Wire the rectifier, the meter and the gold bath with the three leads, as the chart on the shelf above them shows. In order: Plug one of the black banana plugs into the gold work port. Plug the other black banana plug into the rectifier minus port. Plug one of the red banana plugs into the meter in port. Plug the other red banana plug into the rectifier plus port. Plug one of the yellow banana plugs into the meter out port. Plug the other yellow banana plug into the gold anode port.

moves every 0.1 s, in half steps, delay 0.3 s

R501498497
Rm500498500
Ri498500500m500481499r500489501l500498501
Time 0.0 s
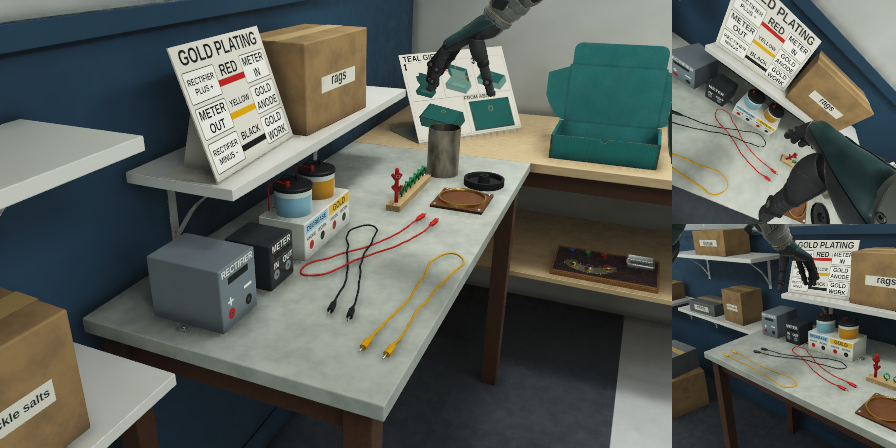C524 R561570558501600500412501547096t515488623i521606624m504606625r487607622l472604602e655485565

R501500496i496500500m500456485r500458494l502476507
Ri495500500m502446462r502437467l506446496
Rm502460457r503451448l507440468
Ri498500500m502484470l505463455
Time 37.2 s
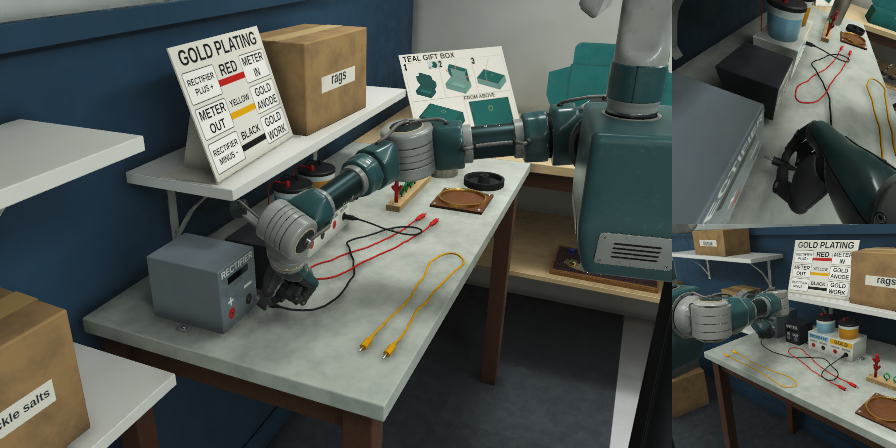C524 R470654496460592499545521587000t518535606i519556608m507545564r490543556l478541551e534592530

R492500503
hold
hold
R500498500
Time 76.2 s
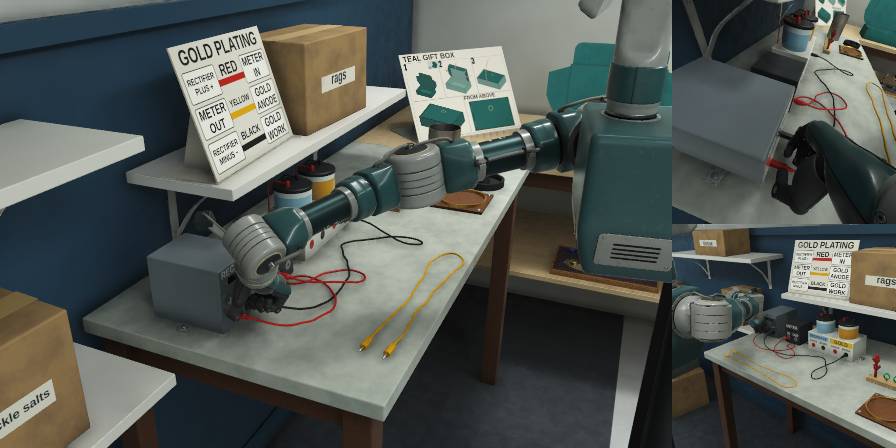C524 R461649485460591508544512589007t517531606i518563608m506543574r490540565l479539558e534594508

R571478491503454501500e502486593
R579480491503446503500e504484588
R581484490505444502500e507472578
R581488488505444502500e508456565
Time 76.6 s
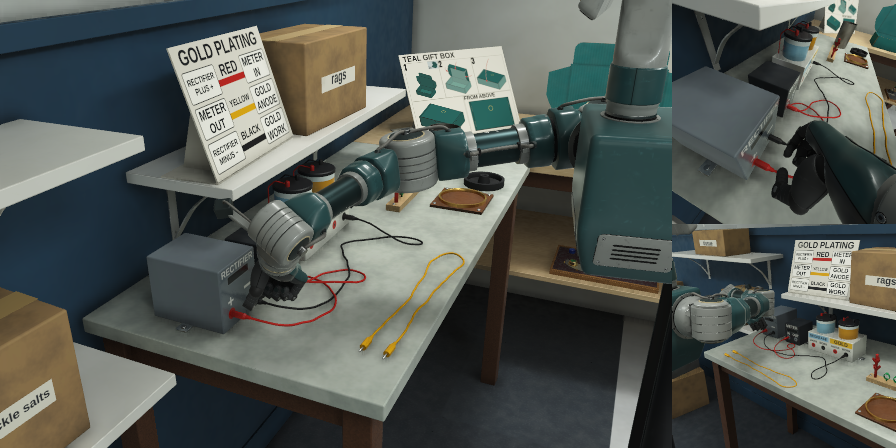C524 R470644483458591501526511596007t517531606i518563608m506544574r490540566l479539559e534592525

R580494486505442502500e509440554
R578502487505442502500e511446549
R579506491504444501500
R577504489504444501500
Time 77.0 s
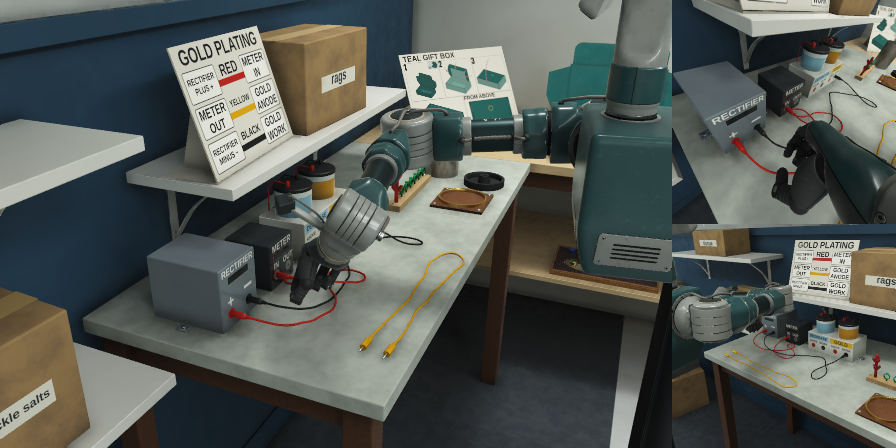C524 R487641481457589487487508599007t517531606i518563608m506544574r490540566l479539560e535583539

R576508487505442502500
R580514486503442503500
R582520485503444503500e515506537
R578524487503450503500e513516531
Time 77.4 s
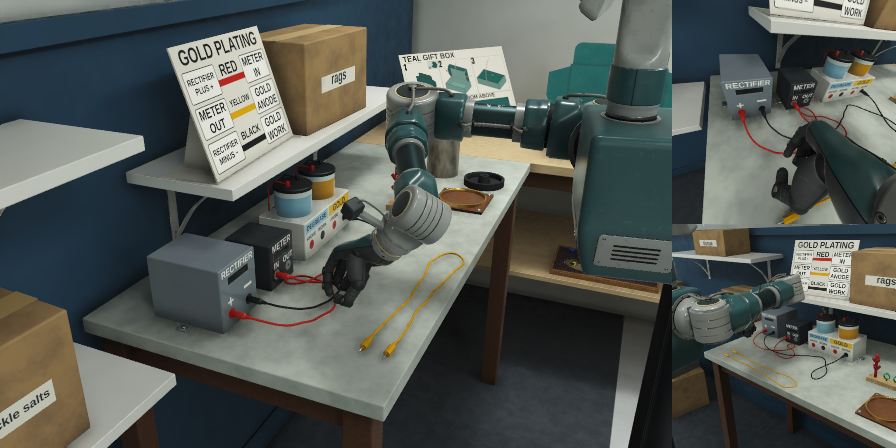C524 R503642478464590474448504585008t517531606i518563608m506544574r490540566l479539560e538577548

R572528487503458501500e509514520
R555526489503468501500
R537518491503478501500
R521510494502488499500
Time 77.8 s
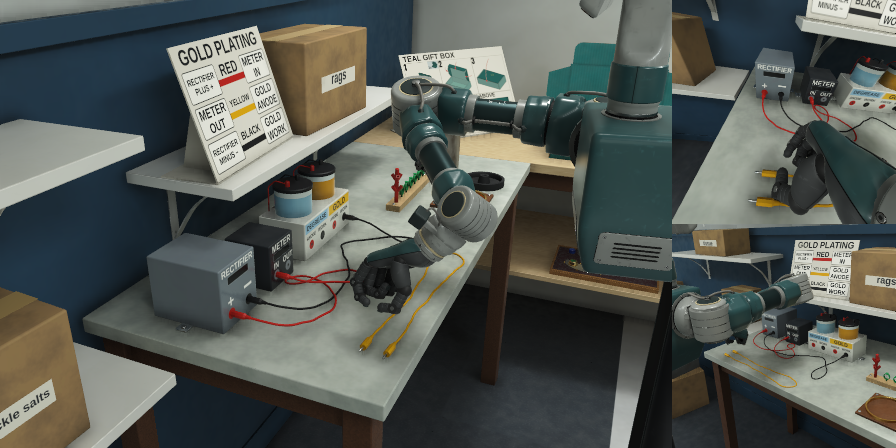C524 R520646475474590464420501560007t517531606i518563608m506544574r490540566l479539560e541579554

R511504496
hold
hold
hold
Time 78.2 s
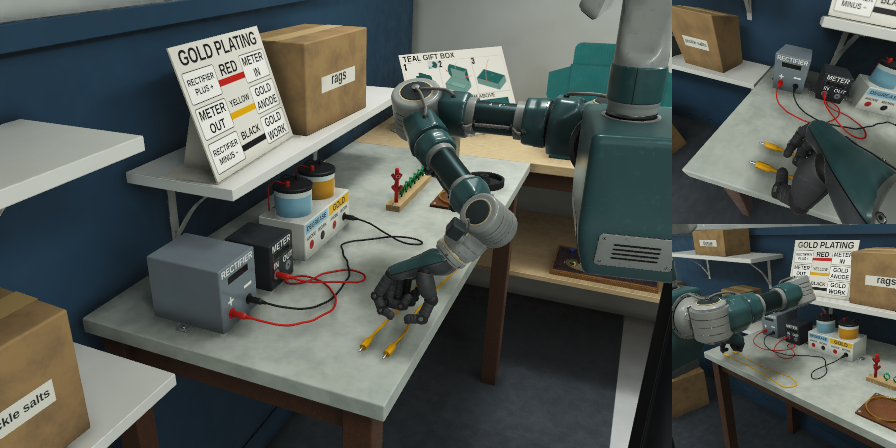C524 R527649474479590462413500548007t517531606i518563608m506544574r490540566l479539560e541580555

hold
hold
R501500497
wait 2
R492512484
R484524472
R480536469501500502500
R482538474
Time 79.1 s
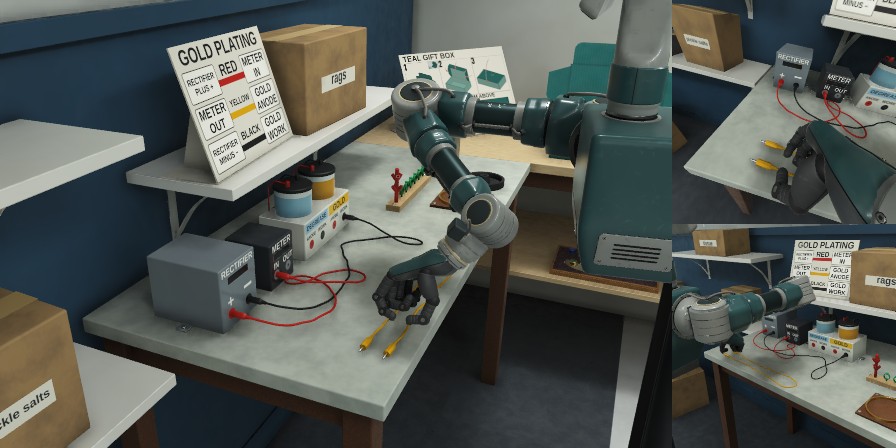C524 R527650474479590462413500549007t517531606i518563608m506544574r490540566l479539560e541580555

R490536484
R495528491
R501516496
hold
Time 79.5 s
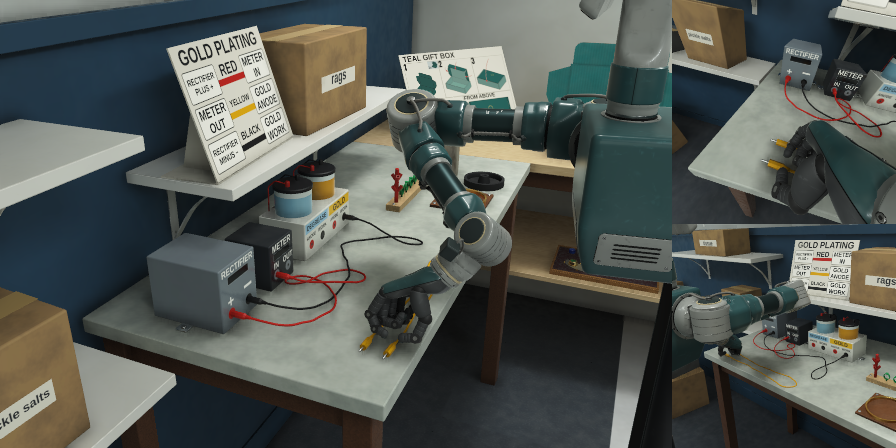C524 R523657468478590462413500549007t517531606i518563608m506544574r490540566l479539560e538586548

hold
Rt500504500i500495500
hold
Ri500495500
Ri501495500
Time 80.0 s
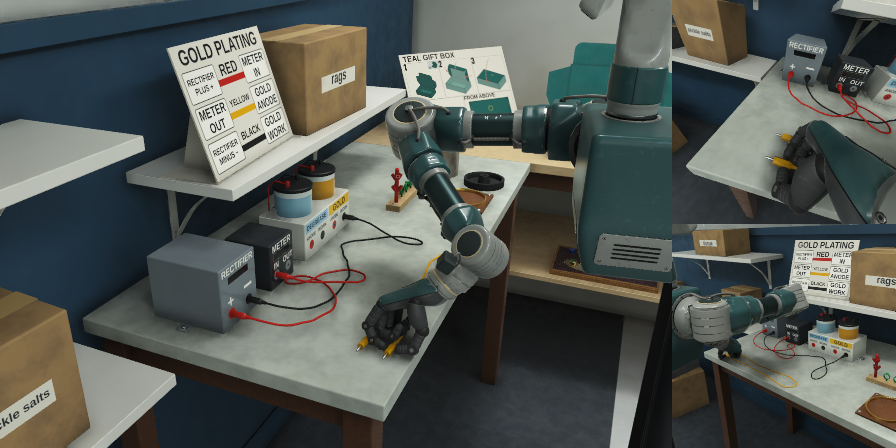C524 R522660468478590462413499549007t517532606i518563608m506544574r490540566l479539560e538587548

Rt500498500i500499499
Rt501502498i501496497m500500498r500500498l500500499
Rt501506497i501494496m500500497r500500497l500500497
Rt501505498i501496498m500500497r500500497
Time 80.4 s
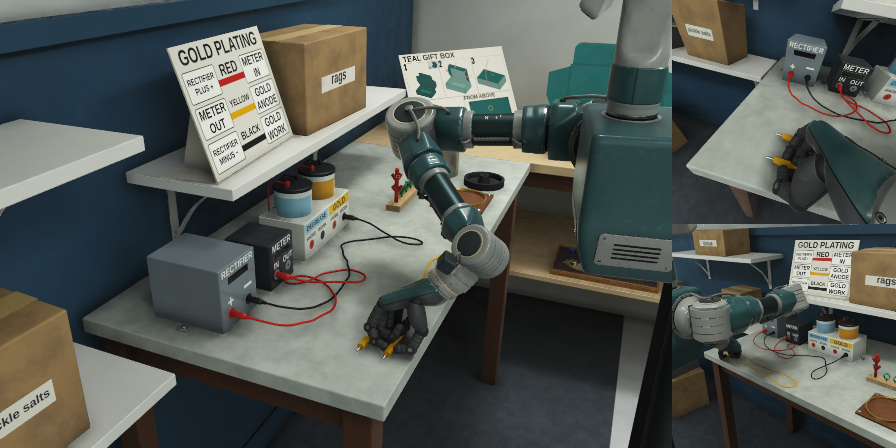C524 R523660468478590462413499549001t517535606i518558608m507544574r490540566l479539560e538587548

Rt500503499i500498500m500500497r500500497l501500497
Rm500500497r500500497
Ri500497499m500500497r500500497l501501498
Rt500503499i501496499m500500497r500500497l500500498
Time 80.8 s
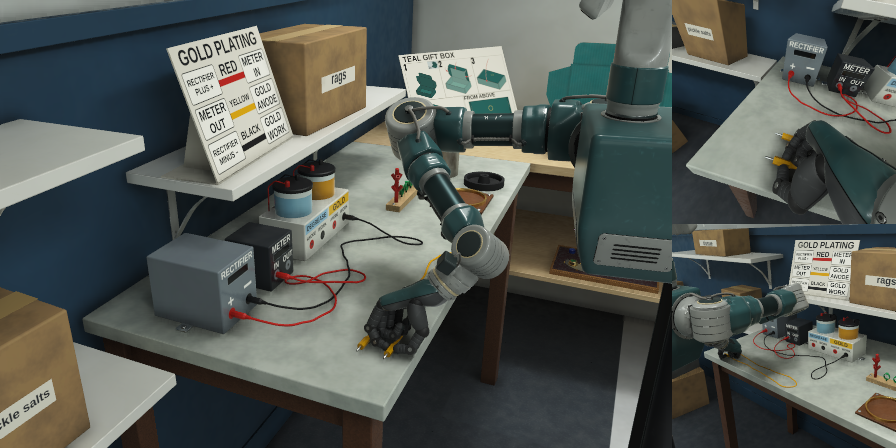C524 R523660468478590462413499549000t518535605i519557607m507544571r490540563l479539557e538587548

hold
R498488501500502500500t500504499m500500497r500501498l500501498
R495464504497506499500
R482450515495520498500
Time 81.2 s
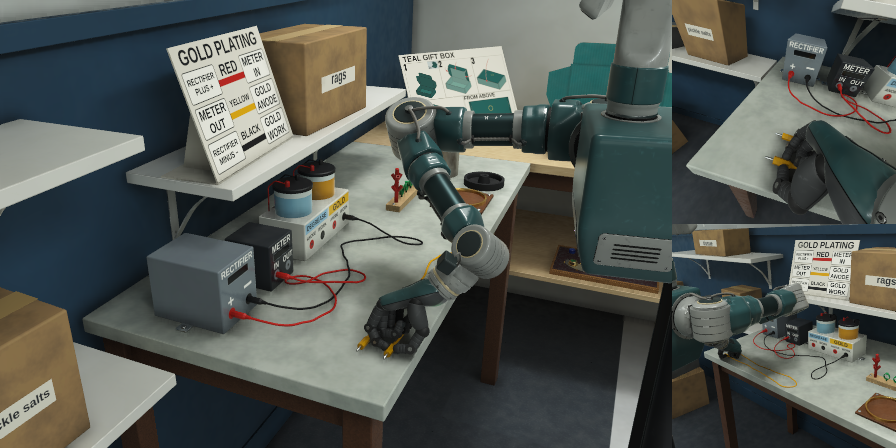C524 R523660468478590462413499549000t518535605i519557608m507544567r490540559l479540554e538587548

R465452532492538496500m500501499r500501499l500501499
R450460544490552497500
R447464547490558495500
R447468547490558495500t501504498r499501499
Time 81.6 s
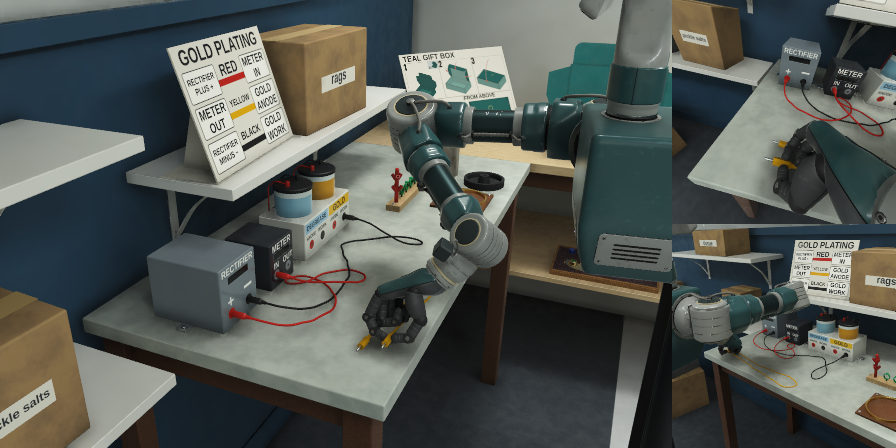C524 R520653470476589462418502557000t517535606i519557608m507544565r490541558l479541552e539584551

R447468547490558495500
R445468549490558495500
R448470551488558496500e503484509
R454478555488556496500
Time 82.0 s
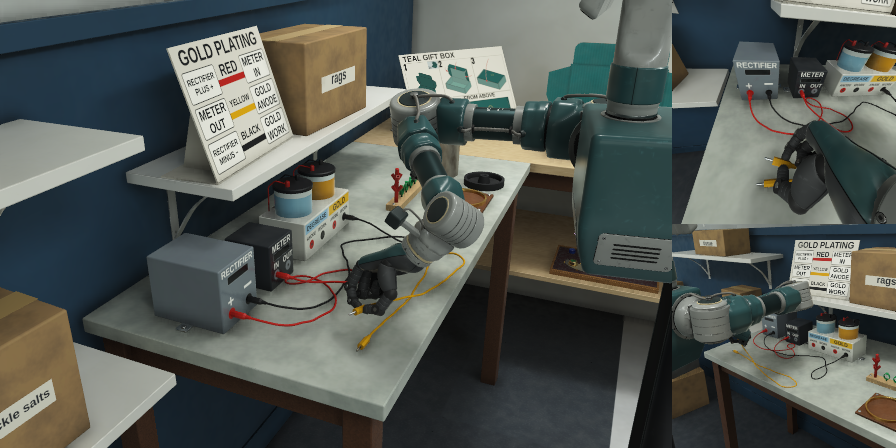C524 R508645481464587467447510584001t517535606i519557608m507545564r490542557l478542552e540584554

R458482562490558495500
R467496574490558495500
R477508585490556495500
R490522595490554495500
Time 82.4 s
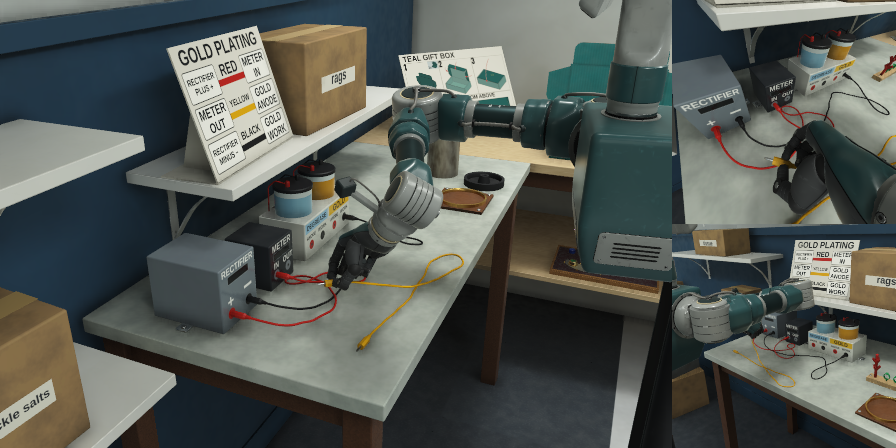C524 R497640492455586477485519597001t518535606i519557608m507545564r490542557l478542552e541582556

R498534601490550497500
R497544592492542496500
R488548574495532498500e513454523
R480544550496522499500e499446503
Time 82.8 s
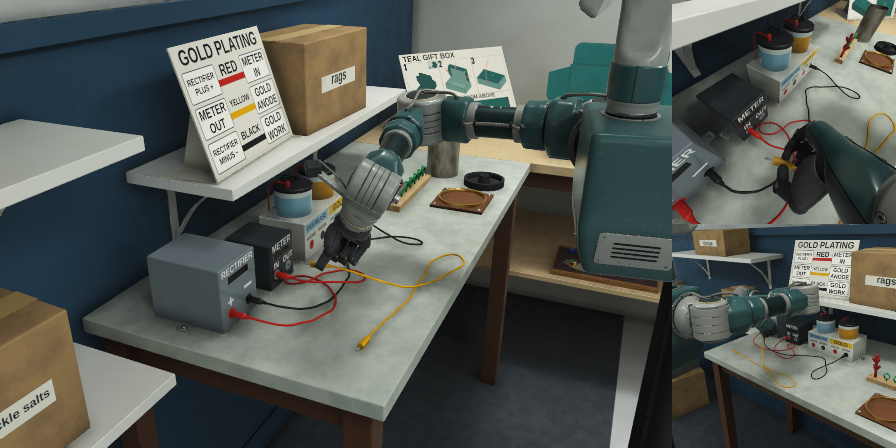C524 R493642508452587488521525595001t518535606i519557608m507545564r490542557l478542552e545585562

R478528527498512501500i500496498r500501500
R487524511499506498500t501505497i500495497m500500499
Rt501504498i500496498
R497502499
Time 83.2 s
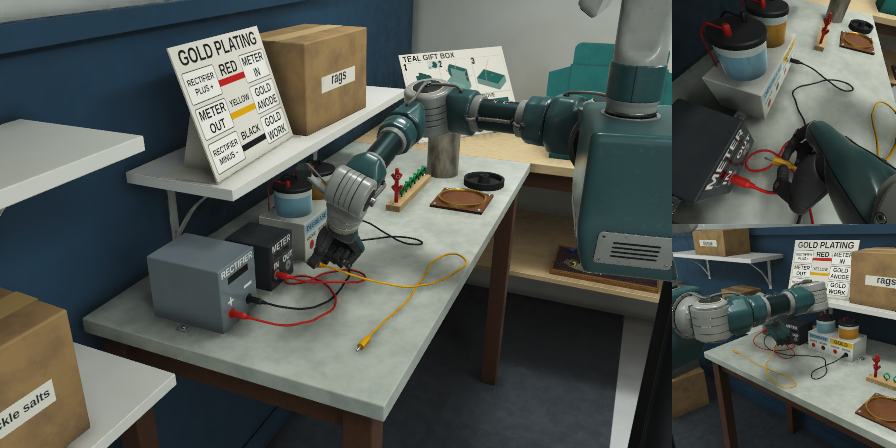C524 R490652526451587496545529585001t518535606i519557608m507545564r490542557l478542552e548582567

R499500498500498500500
hold
hold
hold
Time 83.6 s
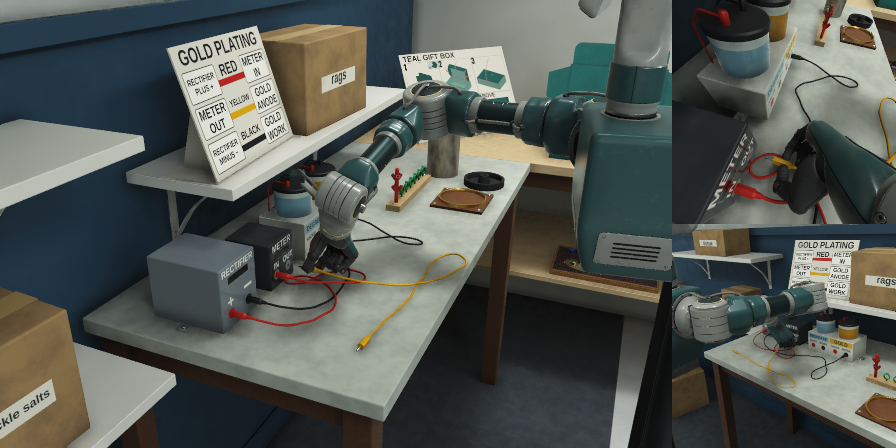C524 R488654527451587497546529584000t518535606i519557608m507545563r490543557l478542552e548582567

R496496499499502498500
R487496500499504498500
R482496502
R482498504
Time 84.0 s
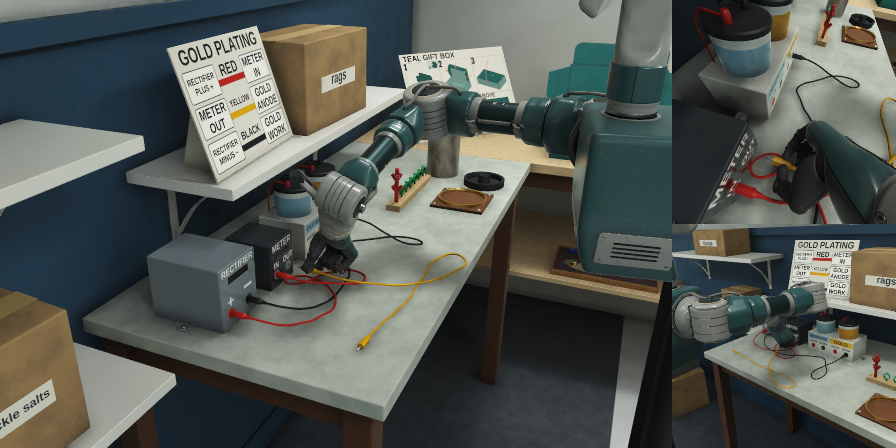C524 R488654527451587496545529584000t518535606i518556608m507545563r490543557l478542552e548582567

R485498505
R489498504
R490498502
R492498501
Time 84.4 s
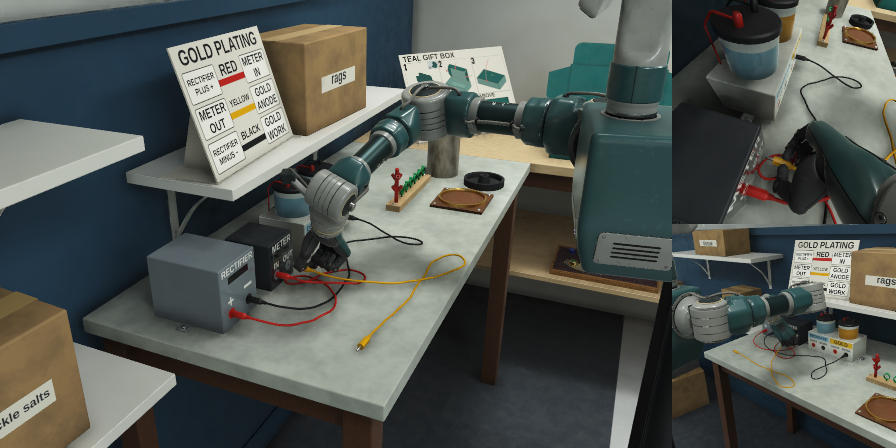C524 R485654528452588497547529583000t518535606i518556608m507545563r490543557l478542552e547582566

hold
hold
R500500500
hold
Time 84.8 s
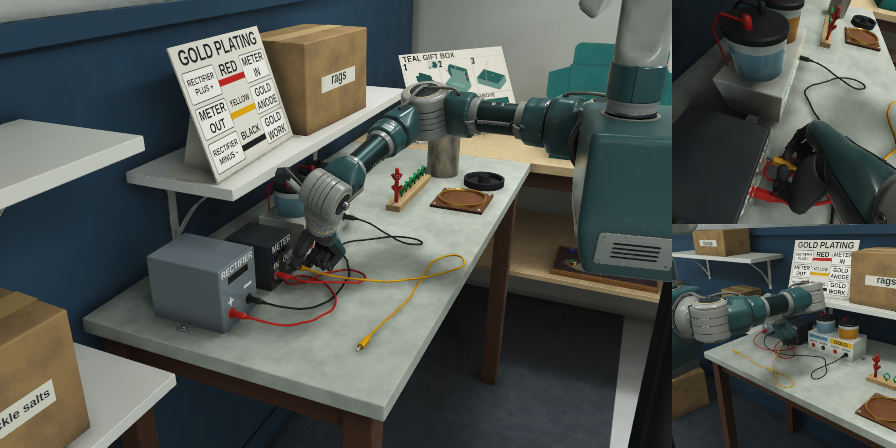C524 R483654529452588497547529583000t518535606i518557608m507545563r490543557l478542552e547582565

Ri501496498
Rt501505498i501495497
Rt501506498i501494497r500500499
Rt501507497l500500499
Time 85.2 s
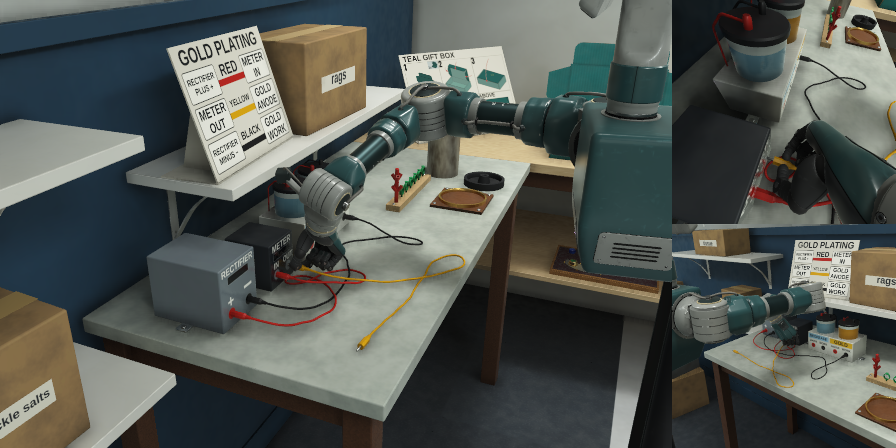C524 R483654529452588497547529583000t518535606i518557608m507545563r490543557l478542552e547582565

R499498498t501510495i502490494
R497496497t502516491i503484490m500500501r500500501l500500501
Rt503520487i505481486l500500501
R493496498m499500500r500501500
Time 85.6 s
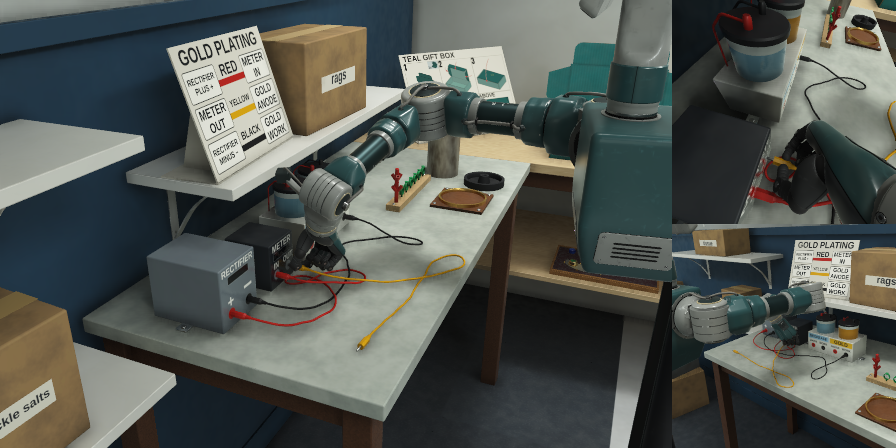C524 R482654529452588497547529583000t518536606i518557608m507545563r490543556l478542551e547582565

R492494501t503521487i505479485m500500499l500500499
R490494502
R486496503t503520487i505479484r500500499
R486496503
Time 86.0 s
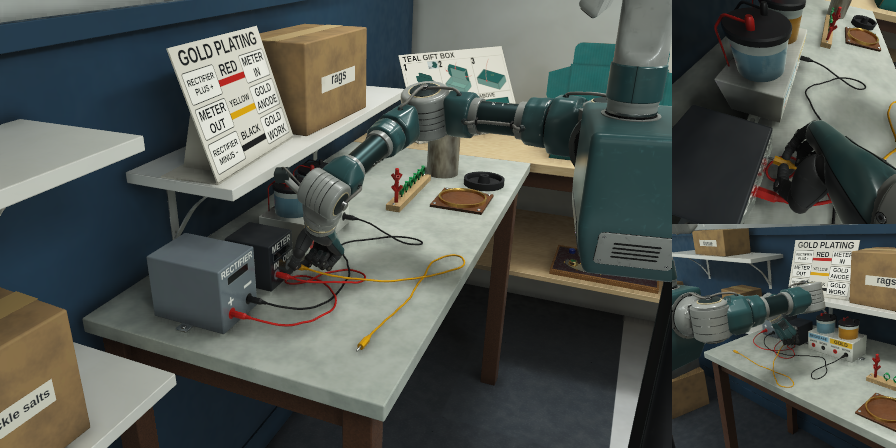C524 R482653529452588497547529583000t518537606i518557609m506545563r490543557l478542552e546582565

R484496504
R482496504
R483496506
R481496507
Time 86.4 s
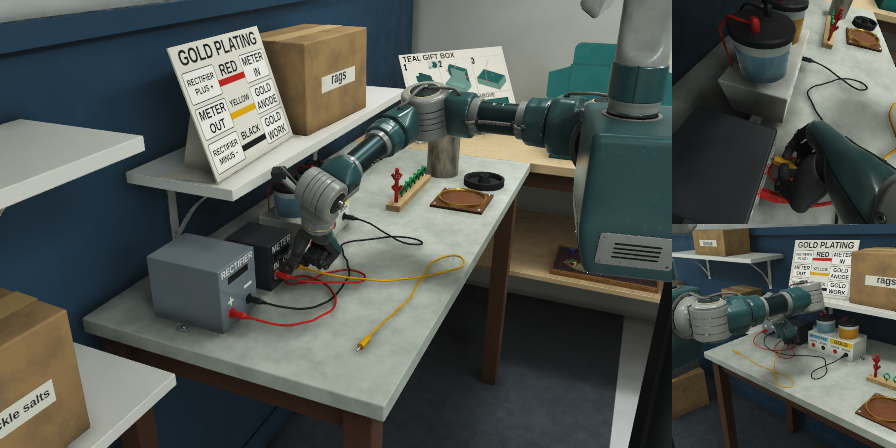C524 R481653530453588496547529583000t517538606i518558609m507545563r490543556l478542551e546582564

R481496507
R484494504
R482494504
hold
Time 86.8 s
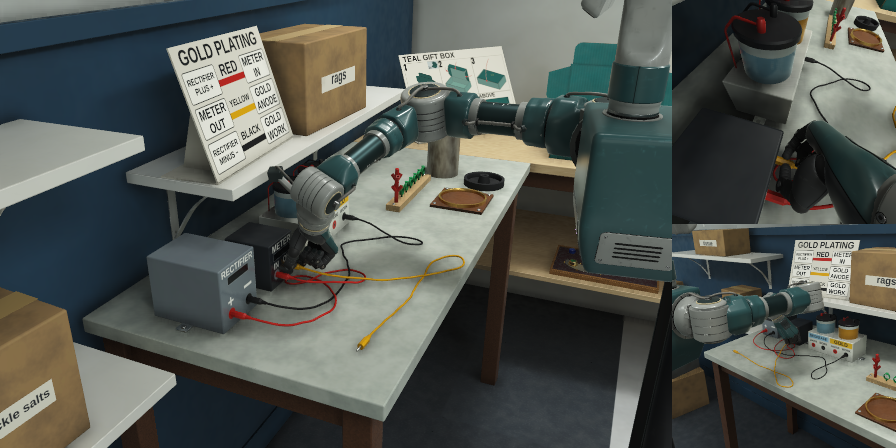C524 R479654530453588496547529583000t515538605i518558609m507545563r490543556l478542551e546583564

hold
R485494505
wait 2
R492496501
R499496498
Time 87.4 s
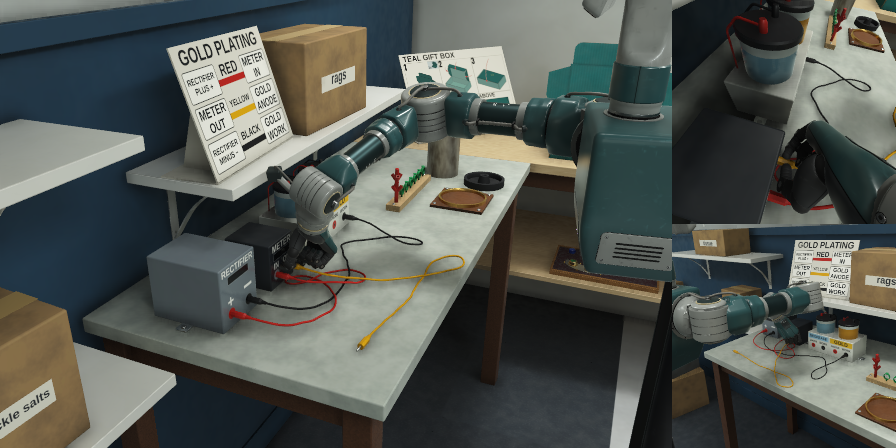C524 R479654531453588496547529583000t514538605i518558609m507545563r490543556l478542551e546583564

R505496496
R509496495
R508496493
hold
hold
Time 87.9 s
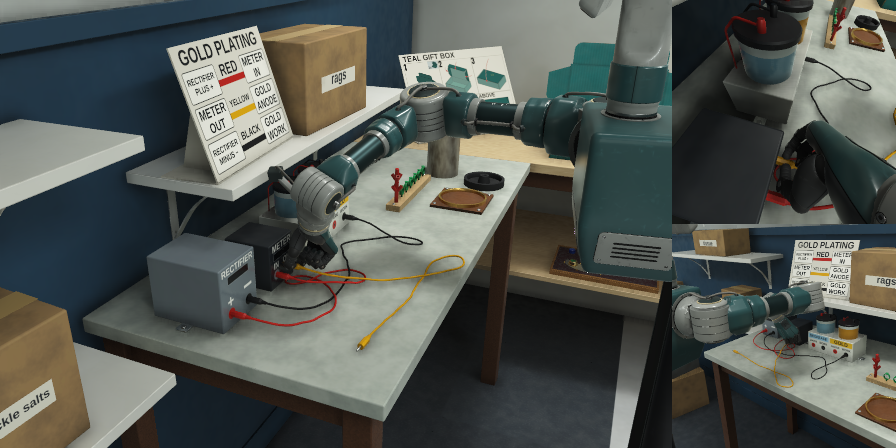C524 R479654530452588497547529583000t515538605i518558609m507545563r490543556l478542551e546583564

hold
R503498497
hold
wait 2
Rt502512492i503486491
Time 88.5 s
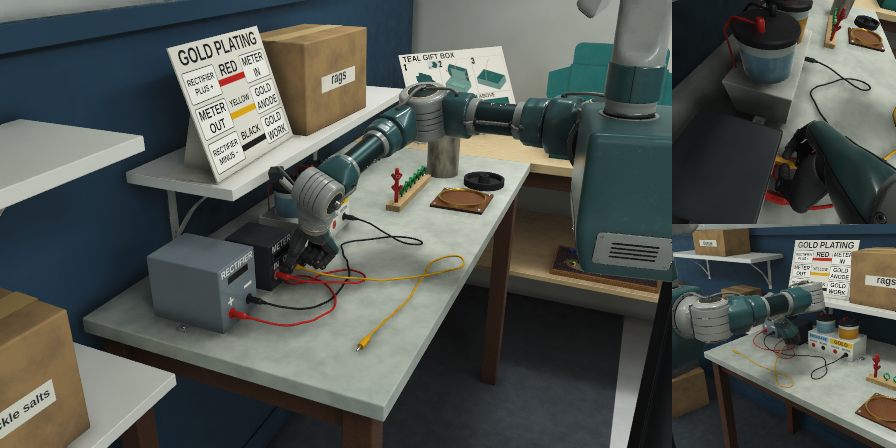C524 R479654530452588496547529583000t516538606i518557609m507545563r490543556l478542551e546582564

Rt500502499i500497499
Rt500499500i500501500
Rt500498500i500502500
Rt500498500i500502500
R501500497t500497500i500502500
Rt500495501i499505499m500499503r500498502l501499502
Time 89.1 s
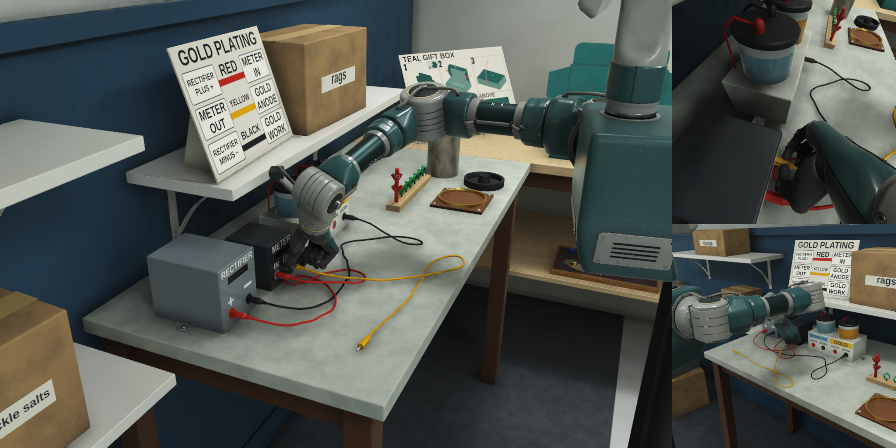C524 R480653530452588497547529583000t516537606i518559610m507545563r490543556l478542551e546582564

Rt501496500m500499507r500497504l500499503
Ri500502499m500498507r500498507l501498506
Rt501499500m500500506
R503496497m500500505r500500504l500500503
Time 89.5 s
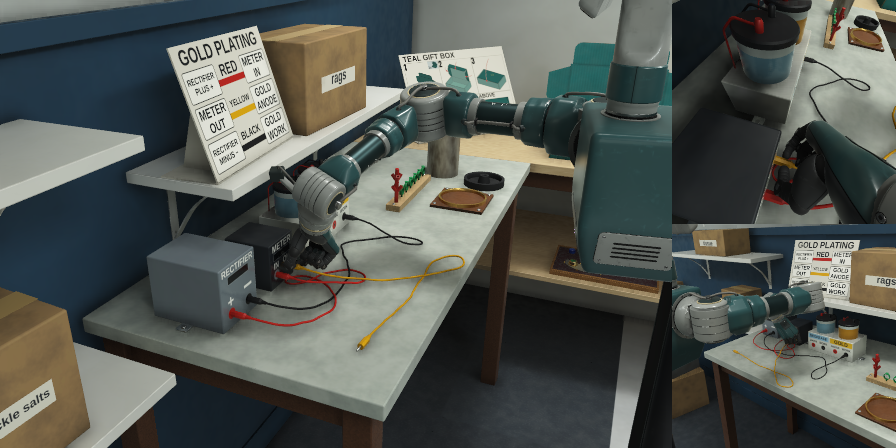C524 R480653530452588497547529583006t516532606i518563609m507544565r490542557l478541552e546583564

R507488495r500500502l500500502
R512476493r500500502
R518464491r500500502
R522462486500496500500l501500501
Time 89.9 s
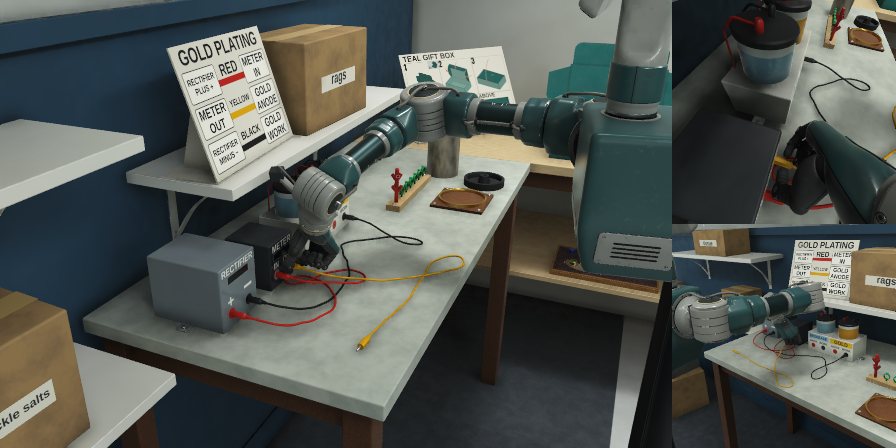C524 R480653530452588497547529583008t517531606i518564608m507543573r490540564l478540557e546582565

R523470477503484501500
R528480465505470502500
R536480451510456505500
R541478443510448505500
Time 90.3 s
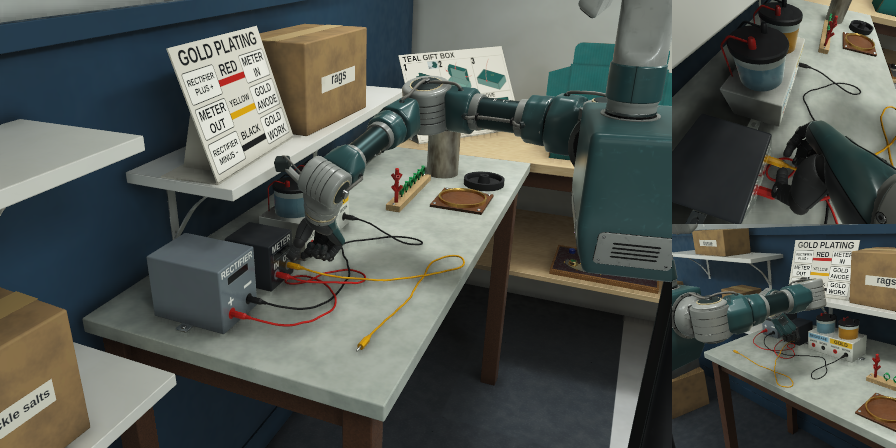C524 R483646528452588496545529584008t517531606i518564608m507543574r490540566l479539559e548578566

R544480439512444504500
R542484440513444506500
R542492440511442507500
R540498441510442505500
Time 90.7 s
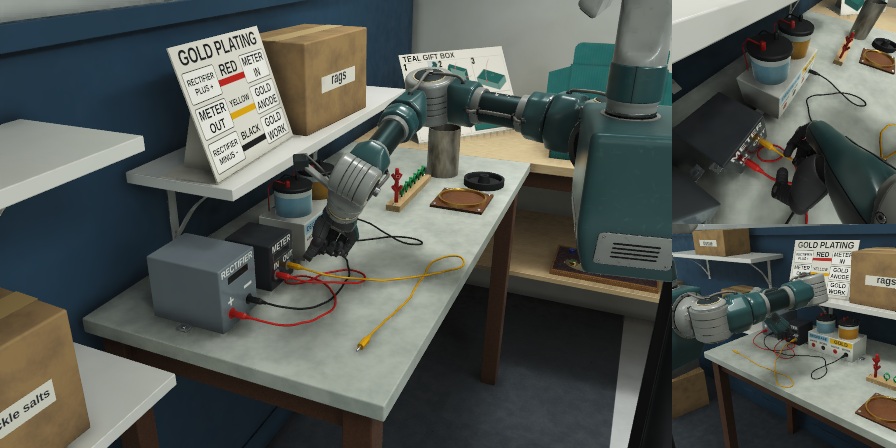C524 R491642518452587485515524596008t517531606i518564608m507543574r490540566l479539559e549574568

R541502443512442504500
R541504443512442504500
R540504441510442505500
R540508439510442505500
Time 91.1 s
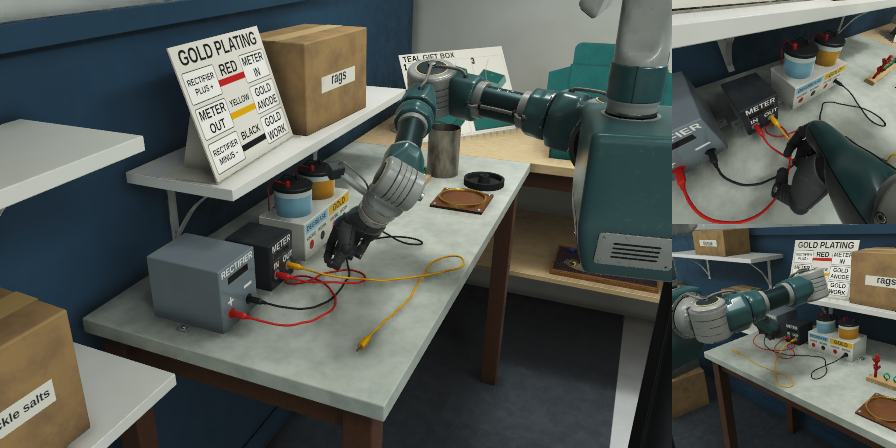C524 R498641507457586475479517596008t517531606i518564608m507543574r490540566l479539559e549572568

R543516436513442506500e489494483
R543522436511446507500e486496479
R542526440510452505500
R537526449507460502500
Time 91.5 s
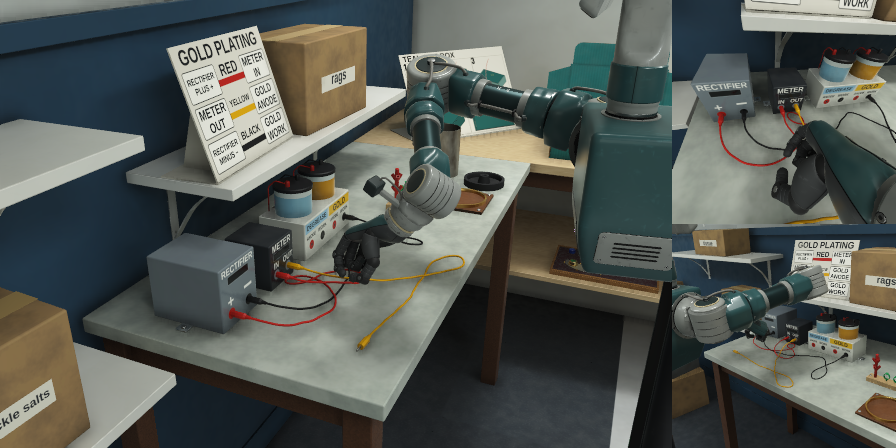C524 R508643493468588465437508577008t517531606i518564608m507543574r490540566l479539559e547570565

R526522461505470502500
R516514473503482501500
R510508486503492501500
hold
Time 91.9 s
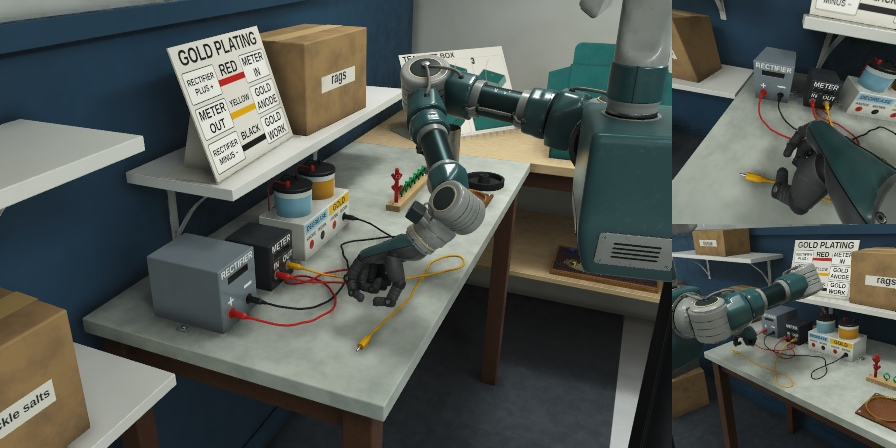C524 R515647483476589462417501556008t517531606i518564608m507543574r490540566l479539559e545570561

R503500497500500500500
hold
hold
R491512486
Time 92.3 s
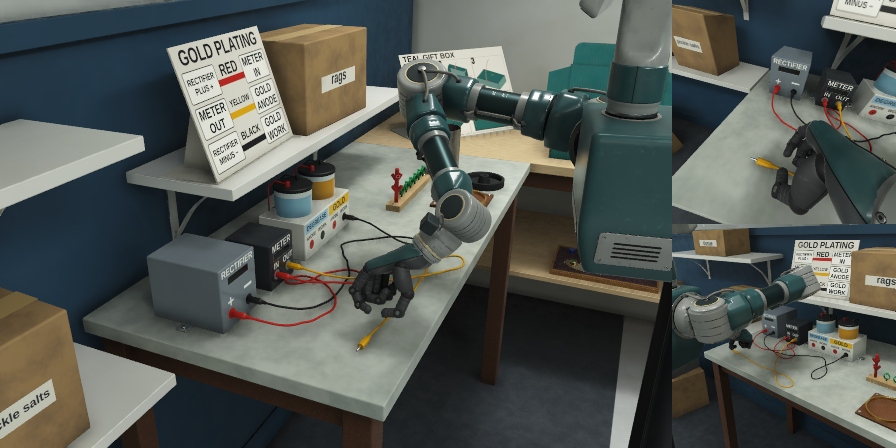C524 R517649479479590462412500548008t517531606i518564608m507543574r490540566l479539559e544571559

R480524475
R477536470
R480540473500502500500
R488536483
R495528491
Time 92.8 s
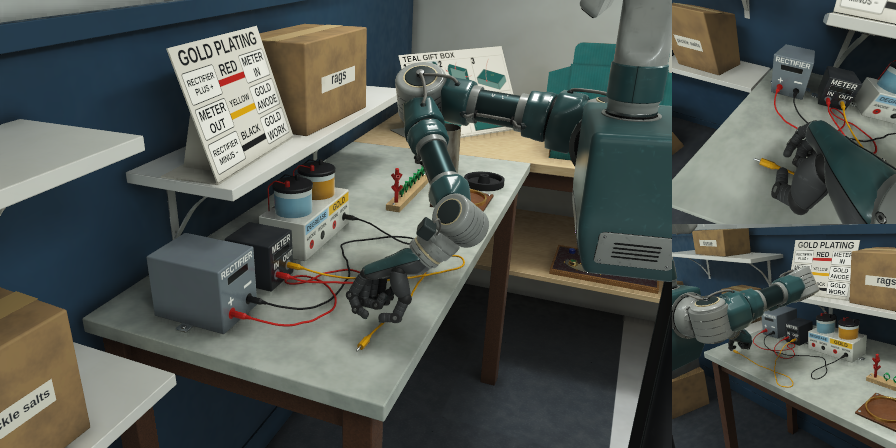C524 R515653476479590461412500548008t517531606i518564608m507543574r490540566l479539559e541575555

R501516496
hold
Ri500499500
hold
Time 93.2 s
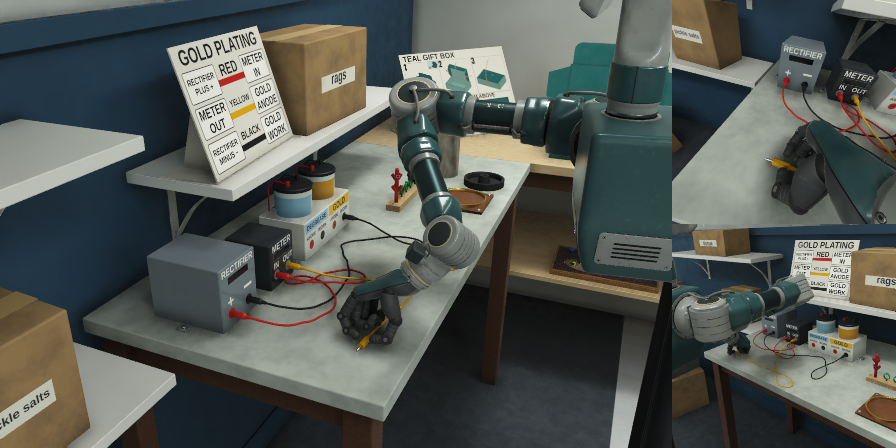C524 R512659473479590462413500549008t517531606i518564608m507543574r490540566l479539559e540579552

Rt500502501i500497500
Rt500504500i500495500
Rt500504500i500495500
Rt500503500i501495500
Ri501495500
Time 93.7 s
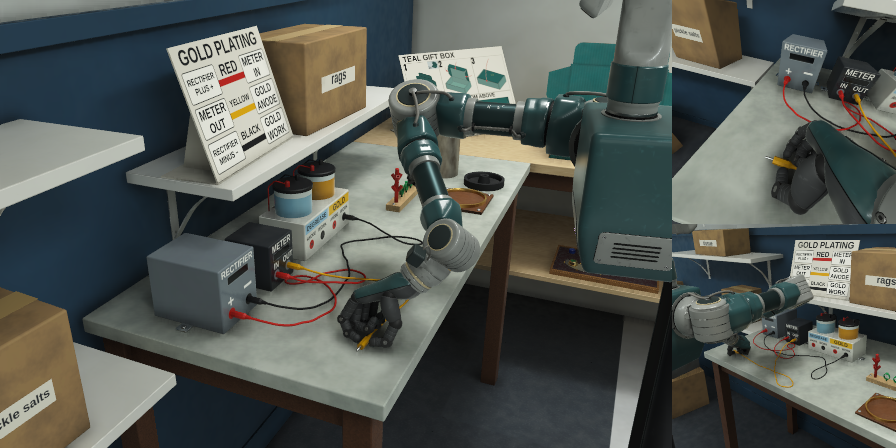C524 R512660473478590462413500549006t517532606i518562608m507543574r490540566l479539559e540580552

Rt500499499i500498499
Rt501503497i501496497m500500498r500500498l500500498
Rt501507495i501493495m500500497r500500497
Rt501505498i501496498m500500497r500500497l501500497
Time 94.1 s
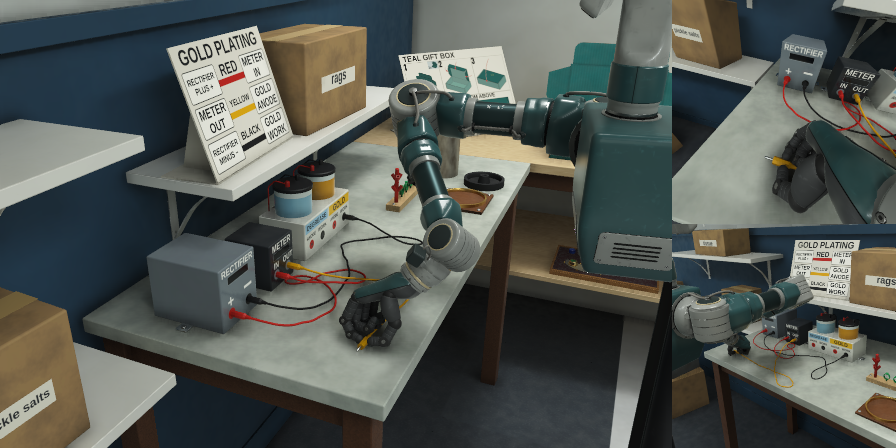C524 R512660473478590462413500549001t518534607i519557608m507543574r490540566l479539559e540580552

Rt500501500i500499500m500500497r500500497
Rm500500497r500500497l500500498
Ri500498499m500500497r500500497l500500498
Rt500503499i501496499m500500497r500500497l500500498
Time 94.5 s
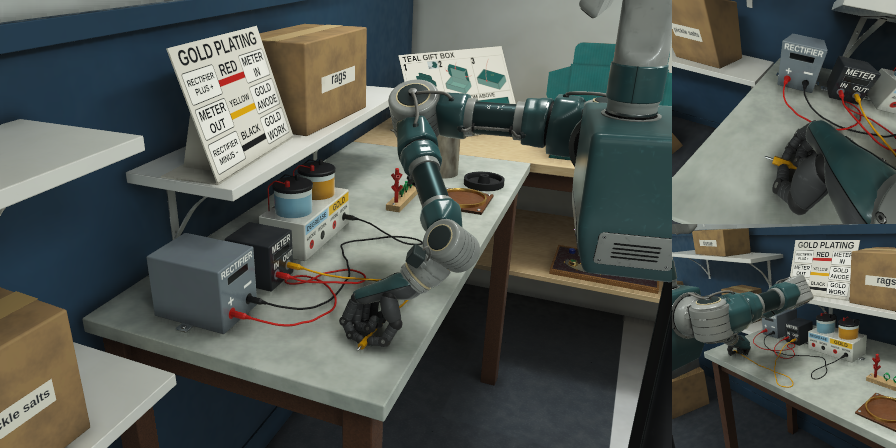C524 R512660473479590462413500549000t518535605i519556607m507543571r490540563l479540556e540580552

hold
Rt500504499m500500497r500501498l500501498
R499500498
hold
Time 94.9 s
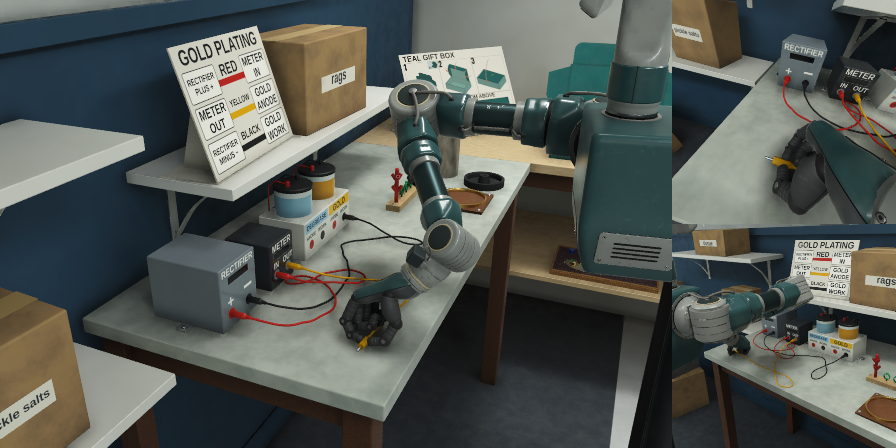C524 R512660473478590462413500549000t518535606i519557608m507543567r490540559l479540554e540580552

Ri500496498m500501499r499501499l500501499
hold
hold
R499476504500504500500
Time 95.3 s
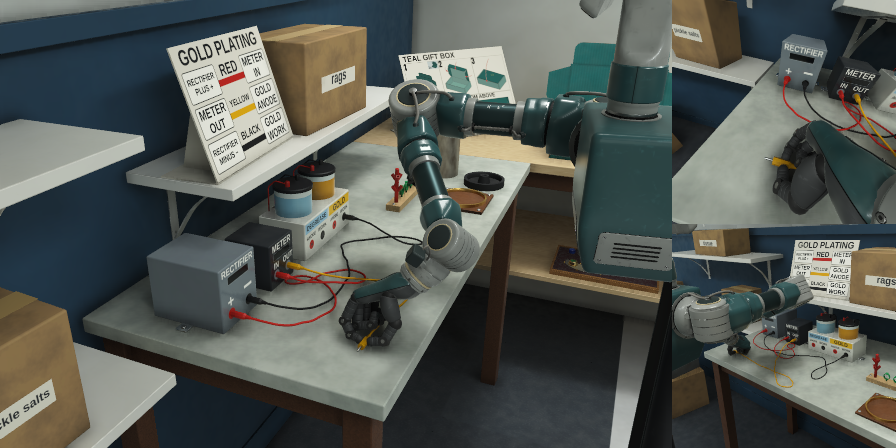C524 R512660473479590462413500549000t518535606i519556608m507544564r490541558l478541552e540580552

R495452515500512500500
R487444534497532499500
R481456554497550497500e509478518
R475462566497558497500r500501499e509486514
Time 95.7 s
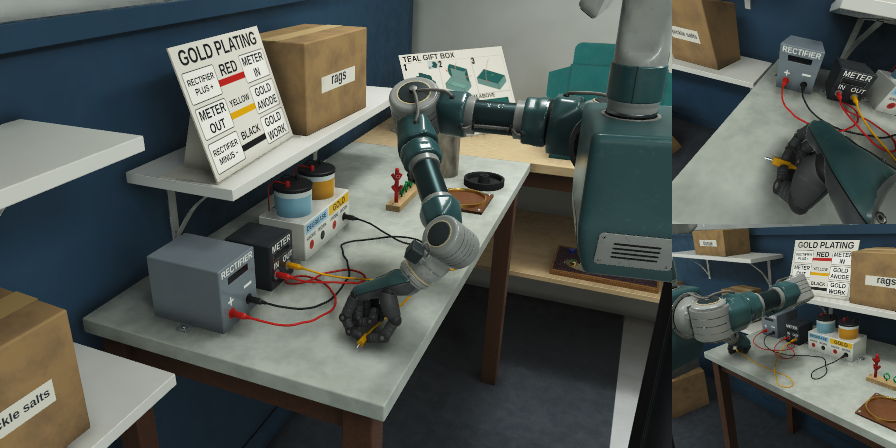C524 R512657474478590462414500551001t518535606i519556608m507544564r490542557l478541552e540579553

R471464568497560499500t501505497i501495497m500501499e508486516
R472464570496562499500t501506497i501494497
R474466571495562498500t501507497i501493497
R478468576497562497500t501508496i502492496
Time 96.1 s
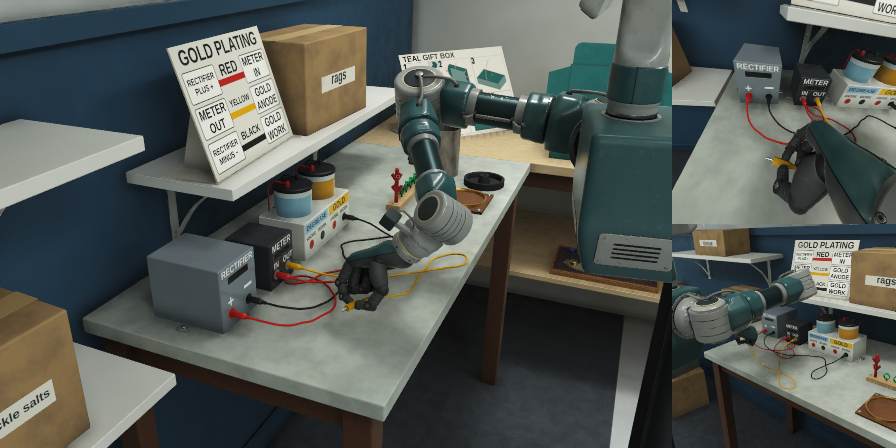C524 R507648486467589469436503577001t518535606i519556608m507544564r490542557l478541551e542574556

R482472585497560497500t501509496i502492495
R490480597497558499500t501508497i501493496r500501499e524470532
R501488608497554499500t501507497e532470542
R513494612499546498500t501506497i501494497e542486557
